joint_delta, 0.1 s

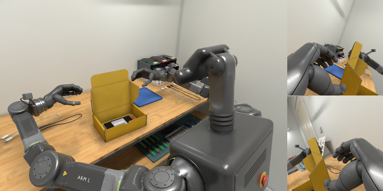R joints 84 47 -56 78 153 -49 -17, 612 -132 1006, -23 93 -30, 80 35 49, 53, tips 15 13 125, 21 81 125, 4 81 125, -12 82 122, -28 83 109. L joints 91 33 -48 40 148 -85 -22, 644 194 1005, -41 -86 -30, -72 50 -48, 53, tips 15 -13 125, 21 -81 125, 4 -81 126, -13 -81 122, -27 -84 109. Torso joints 135. Base. Camera -66 422 1384, 67 -58 -47, -65 -76 3

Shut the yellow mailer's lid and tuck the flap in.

R484467523522446534536499t500500500i500500500m500500500 L459493552583454552536501t500500500m500500500l500500500 B500500500
